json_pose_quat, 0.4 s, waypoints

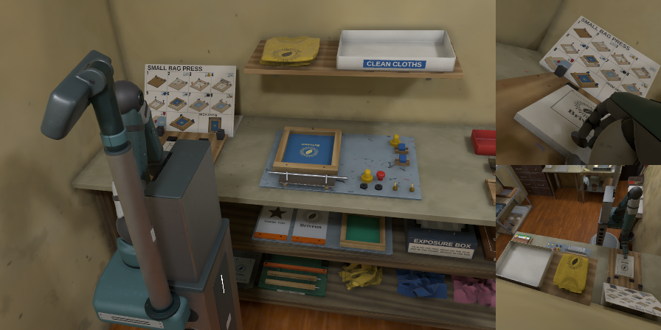R 183 -458 24, 21 -31 -93, 2 -95 32, 16, tips 17 25 105, 17 68 108, 6 44 74. Base. Camera -497 824 1004, 22 -79 -57, -97 -22 -7
{"arm": {"position": [0.183, -0.458, 0.024], "rotation": [0.162, 0.981, 0.028, 0.102], "gripper": 0.016, "thumb": [0.017, 0.025, 0.105], "index": [0.017, 0.068, 0.108], "middle": [0.006, 0.044, 0.074]}, "base": [0.000, 0.000, 0.000]}

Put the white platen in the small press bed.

{"arm": {"position": [0.183, -0.458, 0.042], "rotation": [0.166, 0.981, 0.027, 0.100], "gripper": 0.023, "thumb": [0.016, 0.019, 0.108], "index": [0.016, 0.072, 0.108]}, "base": [0.000, 0.000, 0.001]}
